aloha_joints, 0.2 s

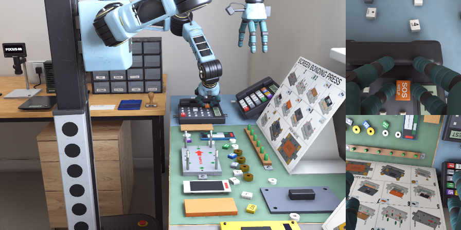R joints 117 41 -102 84 109 -98 -47, 515 -209 329, 0 0 -100, 0 100 0, 112, tips 19 -66 131, 19 66 131, -19 66 131, -19 -66 131. L joints 88 -5 -121 77 -96 100 75, 434 83 61, 8 67 -74, 99 -12 0, 21, tips 19 18 131, 19 -18 131, -19 -17 131, -19 17 130. Torso joints 715. Base. Camera 110 -1344 501, 12 94 -33, 99 -13 -2
[1.536, -0.079, -2.120, 1.339, -1.674, 1.742, 1.316, 0.19, 0.019, 0.018, 0.131, 0.019, -0.018, 0.131, -0.019, -0.017, 0.131, -0.019, 0.017, 0.130, 2.037, 0.708, -1.775, 1.473, 1.909, -1.709, -0.818, 1.00, 0.019, -0.066, 0.131, 0.019, 0.066, 0.131, -0.019, 0.066, 0.131, -0.019, -0.066, 0.131, 0.715, 0.000, 0.000, 0.000]

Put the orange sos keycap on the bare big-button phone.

[1.535, -0.069, -2.121, 1.351, -1.682, 1.724, 1.306, 0.22, 0.019, 0.020, 0.131, 0.019, -0.021, 0.131, -0.019, -0.018, 0.130, -0.019, 0.018, 0.130, 2.037, 0.708, -1.775, 1.473, 1.909, -1.709, -0.818, 1.00, 0.019, -0.066, 0.131, 0.019, 0.066, 0.131, -0.019, 0.066, 0.131, -0.019, -0.066, 0.131, 0.715, 0.000, 0.000, 0.000]
